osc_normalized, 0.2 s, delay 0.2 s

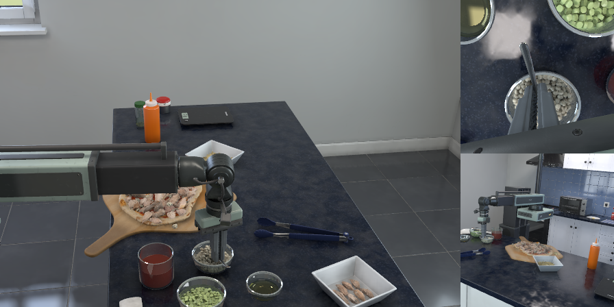R 4 -679 59, 5 0 -100, -27 96 -1, 5. Camera -1164 -490 964, 87 -16 -46, -17 -99 2

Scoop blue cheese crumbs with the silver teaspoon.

[-0.014, -0.004, 0.042, 0.047, -0.168, 0.001, 1.00]
